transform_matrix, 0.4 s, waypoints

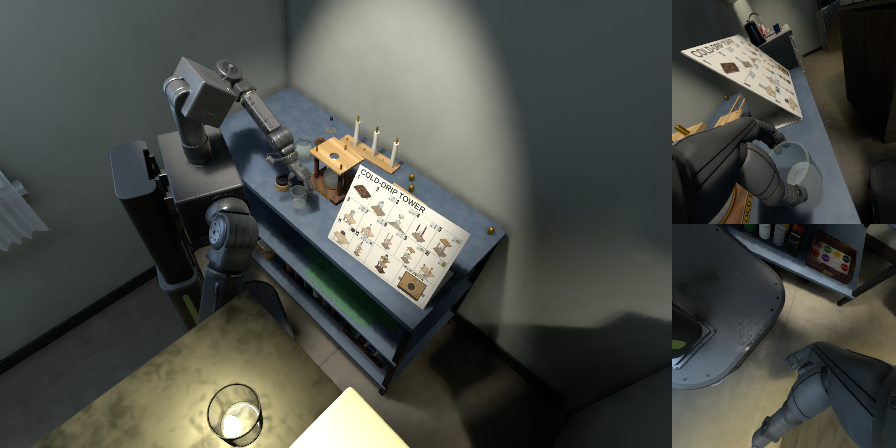R -49 -299 439, -62 8 -78, 78 0 -62, 81, tips 13 -10 103, 18 89 104, 3 90 105, -11 90 102, -24 88 86. L 355 120 881, -19 -17 -97, -65 76 0, 51, tips 13 -7 105, 20 -71 105, 5 -71 105, -8 -34 51, -18 -33 46. Base. Camera 25 -834 1952, 29 56 -78, 91 -41 4
right matrix: 0.055 0.783 -0.620 -0.049 0.996 -0.004 0.084 -0.299 0.064 -0.623 -0.780 0.439; gripper: 0.081; thumb: 0.013 -0.010 0.103; index: 0.018 0.089 0.104; middle: 0.003 0.090 0.105; ring: -0.011 0.090 0.102; little: -0.024 0.088 0.086
left matrix: -0.737 -0.649 -0.188 0.355 -0.627 0.761 -0.166 0.120 0.251 -0.005 -0.968 0.881; gripper: 0.051; thumb: 0.013 -0.007 0.105; index: 0.020 -0.071 0.105; middle: 0.005 -0.071 0.105; ring: -0.008 -0.034 0.051; little: -0.018 -0.033 0.046
base: 0.000 0.000 0.000

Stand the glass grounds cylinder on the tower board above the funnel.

right matrix: 0.055 0.783 -0.620 -0.048 0.996 -0.004 0.084 -0.299 0.063 -0.622 -0.780 0.439
left matrix: -0.737 -0.648 -0.190 0.382 -0.626 0.761 -0.167 0.131 0.253 -0.004 -0.968 0.977; gripper: 0.037; thumb: 0.015 -0.032 0.101; index: 0.019 -0.060 0.105; middle: 0.005 -0.058 0.103; ring: -0.008 -0.034 0.048; little: -0.017 -0.033 0.044
